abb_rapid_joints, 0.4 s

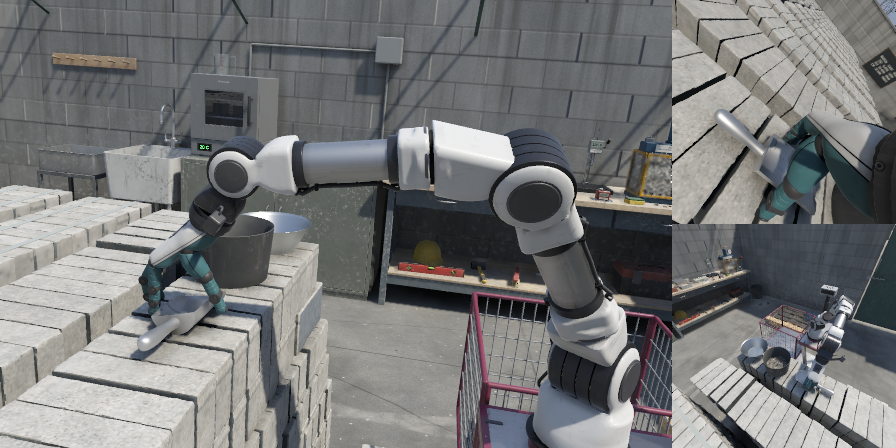R joints 38 34 -51 76 16 53 3, 480 -748 1139, -14 12 -98, 0 -99 -13, 95, tips 15 -10 124, 21 99 126, 4 103 125, -12 104 122. Camera 1179 -399 1481, -95 -17 -26, -20 98 7
MoveAbsJ [37.9,34.0,-50.6,75.6,16.1,52.6,3.5], vmax, fine, tool0;
g_MoveTo 95.4;
Set_thumb [15.0,-9.5,123.7];
Set_index [20.9,98.6,126.4];
Set_middle [4.0,103.2,125.3];
Set_ring [-12.5,103.7,121.7];

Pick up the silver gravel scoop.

g_MoveTo 81.4;
Set_thumb [15.2,-0.2,124.6];
Set_index [20.9,99.6,125.4];
Set_middle [4.1,94.4,125.2];
Set_ring [-12.4,94.8,121.6];
